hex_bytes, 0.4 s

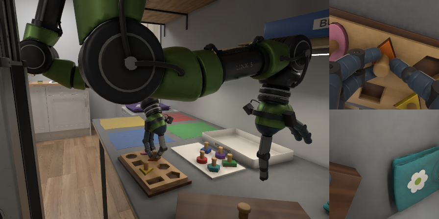R 287 200 455, 43 88 21, 79 -48 38, 126, tips 0 -75 146, 12 74 147, -12 74 147. L -33 303 688, -3 100 7, 65 7 -75, 9, tips 0 14 144, 12 -12 147, -12 -11 146. Base. Camera 1147, 0 20 98, 100 -1 0

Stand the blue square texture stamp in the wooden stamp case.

800800800800800800000800800800800800800800800800800800800800800800C2080086080F80078A80080077A800800800800
